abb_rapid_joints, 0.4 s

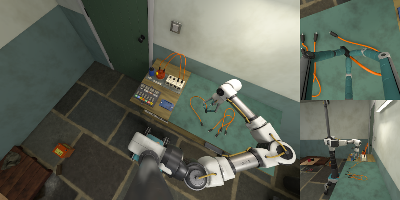R joints 99 53 -100 110 103 -91 13, 503 -253 163, -20 2 -98, 73 67 -14, 12, tips 0 -21 199, 8 1 195, -8 1 195. Torso joints 390. Base. Camera 42 18 1069, 32 18 -93, 47 -88 -1
MoveAbsJ [99.4,53.1,-100.2,109.7,103.5,-91.0,13.4], vmax, fine, tool0;
g_MoveTo 12.0;
Set_thumb [0.0,-20.6,199.5];
Set_index [8.2,0.5,195.4];
Set_middle [-8.3,0.5,195.3];
Set_torso [390.2];
Set_base [0.0,0.0,0.0];

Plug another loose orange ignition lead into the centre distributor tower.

MoveAbsJ [100.7,52.9,-96.0,117.9,98.9,-81.1,7.2], vmax, fine, tool0;
g_MoveTo 12.2;
Set_thumb [0.0,-19.6,199.3];
Set_index [-8.7,-2.5,189.1];
Set_middle [8.7,-2.5,189.1];
Set_torso [387.1];
Set_base [0.0,0.1,0.0];
